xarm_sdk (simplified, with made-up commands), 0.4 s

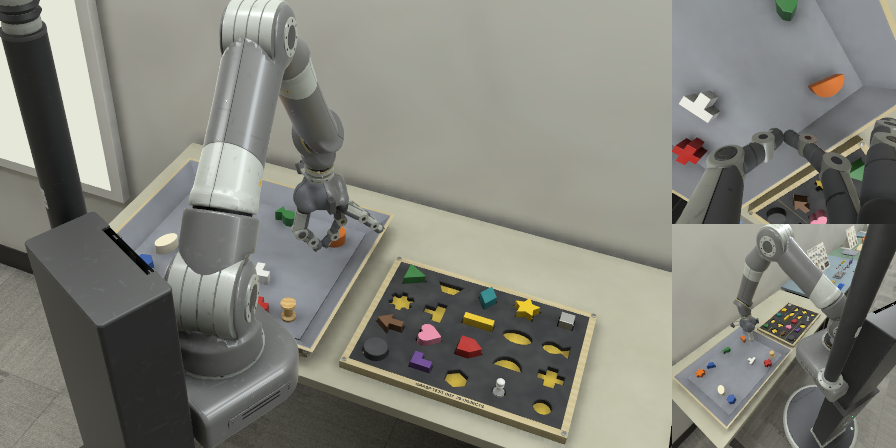R 509 276 895, 3 -1 -100, 96 -28 4, 0, tips 0 -12 176, 30 119 162, 0 9 179, -30 124 157. Base. Camera -369 -734 2042, 52 57 -64, 75 -66 2
arm.set_servo_cartesian([509.1, 276.5, 895.4, 177.9, 0.2, 73.5])
arm.set_gripper_position(0)
arm.move_thumb(0.0, -12.4, 176.2)
arm.move_index(30.3, 119.1, 161.8)
arm.move_middle(0.0, 9.0, 178.8)
arm.move_ring(-30.3, 124.4, 156.9)
base.move(0.0, 0.0, 0.0)

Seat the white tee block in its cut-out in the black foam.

arm.set_servo_cartesian([490.9, 285.6, 894.0, 177.9, 0.2, 80.9])
arm.set_gripper_position(278)
arm.move_thumb(0.0, -37.1, 176.1)
arm.move_index(30.3, 124.5, 156.8)
arm.move_middle(0.0, 34.9, 178.7)
arm.move_ring(-30.3, 125.0, 156.4)
